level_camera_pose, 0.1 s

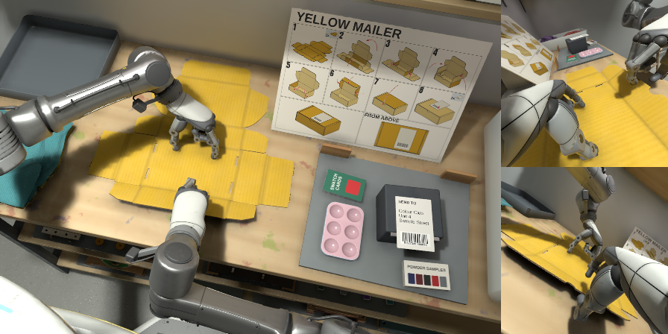R -116 932 351, 0 95 32, 15 -32 94, 23, tips 15 25 122, 17 81 123, 7 47 80, -11 43 71. L -114 951 505, -7 93 -36, -99 -1 15, 53, tips 11 -2 133, 18 -96 136, 7 -47 77, -11 -44 68. Base. Camera 969, 2 90 44, 100 -2 0
R471733338500595532515468594023t500500500i500500500m500500500r500500500 L472738376493593464401499515053t500500500i500500500m500500500r500500500 B500500500

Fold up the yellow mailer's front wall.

R476737337501593537515463592027t499496500m500500499 L471742376494593463401500516051t500498500i499499500
